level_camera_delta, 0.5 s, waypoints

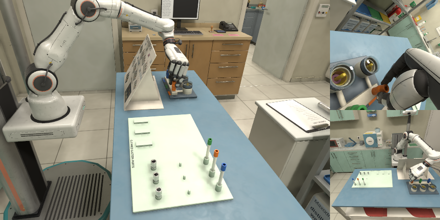R 67 465 1050, -18 96 -21, 64 -4 -77, 5, tips 20 48 176, 22 86 178, 9 64 89, -15 61 79, -31 59 72. Base. Camera 541, 2 52 86, 100 -4 0

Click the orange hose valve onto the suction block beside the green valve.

R500498499500500500504t501496500i500503500m500500500r500501500l501499501 B500500500
